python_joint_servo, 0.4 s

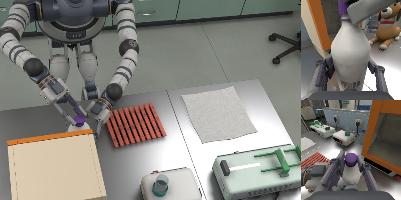R joints 131 22 89 45 -66 -44 -17, 721 -98 213, 72 54 -44, 60 -80 -1, 34. L joints 108 0 107 33 -68 -22 -40, 732 -91 99, 68 -71 -20, -72 -69 0, 79. Torso joints 378. Camera 1680 -243 1512, -59 25 -77, 25 96 12
right.servo_j([2.285, 0.376, 1.559, 0.779, -1.148, -0.777, -0.298])
right.gripper.move(0.034)
left.servo_j([1.878, -0.006, 1.874, 0.581, -1.188, -0.386, -0.695])
left.gripper.move(0.079)
torso.move(0.378)

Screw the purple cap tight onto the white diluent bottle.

right.servo_j([2.524, 0.292, 1.109, 1.080, -1.691, -0.673, 0.831])
right.gripper.move(0.000)
left.servo_j([1.880, -0.013, 1.873, 0.568, -1.187, -0.393, -0.695])
left.gripper.move(0.069)
